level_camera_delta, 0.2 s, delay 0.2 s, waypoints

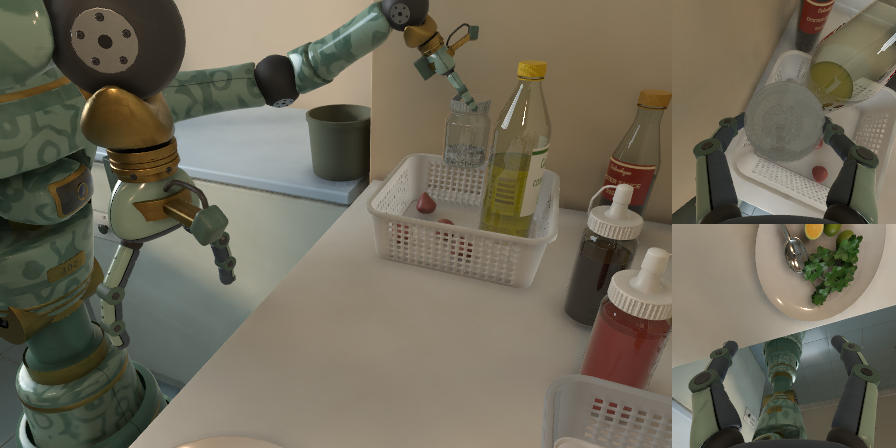R -114 199 254, 0 100 0, -62 -1 -79, 75, tips 0 -43 96, 0 43 97. L 205 184 732, 61 79 -3, -6 1 -100, 53, tips 0 33 96, 0 -31 97. Camera 392, -1 48 88, 100 2 0

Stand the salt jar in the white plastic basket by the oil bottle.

R500500499500500500501t500500500i500501500 L504500500500500500486t500462486i500549471
